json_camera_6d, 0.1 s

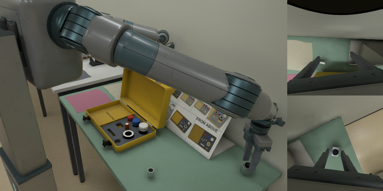R 438 281 941, 0 88 47, 3 47 -88, 49. L 106 -102 1400, -1 88 47, 70 34 -62, 128. Base. Camera 743, 1 -88 -47
{"right": {"position": [0.438, 0.281, 0.941], "rotation": [1.000, -0.009, 0.024, 0.026, 0.467, -0.884], "gripper": 0.049}, "left": {"position": [0.106, -0.102, 1.400], "rotation": [0.710, -0.325, 0.624, 0.704, 0.338, -0.625], "gripper": 0.128}, "base": [0.000, 0.000, 0.000]}

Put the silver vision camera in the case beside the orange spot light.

{"right": {"position": [0.436, 0.294, 0.948], "rotation": [1.000, -0.009, 0.023, 0.024, 0.466, -0.884], "gripper": 0.049}, "left": {"position": [0.106, -0.102, 1.400], "rotation": [0.710, -0.326, 0.624, 0.704, 0.337, -0.625], "gripper": 0.128}, "base": [0.000, 0.000, 0.000]}
